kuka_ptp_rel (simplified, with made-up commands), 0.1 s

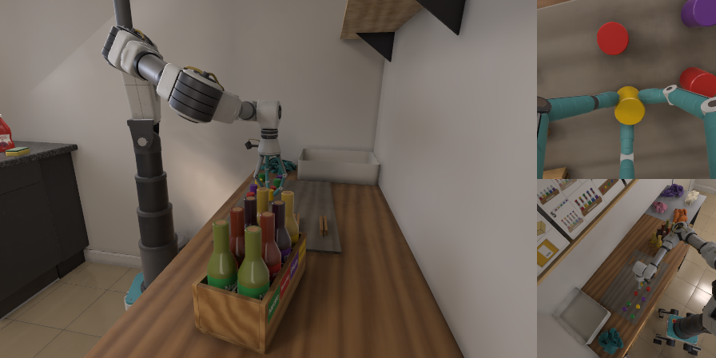R joints 61 54 -86 122 65 -82 39, 460 -205 54, 0 1 -100, 86 50 1, 24, tips 0 -15 198, 17 11 199, -18 11 199. Torso joints 487. Base. Camera 301 -1200 427, 15 94 -30, 99 -15 1

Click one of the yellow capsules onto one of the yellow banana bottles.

PTP_REL {A1 1.08, A2 2.29, A3 1.26, A4 1.21, A5 2.07, A6 -0.86, A7 -1.41}
GRIP(9.6)
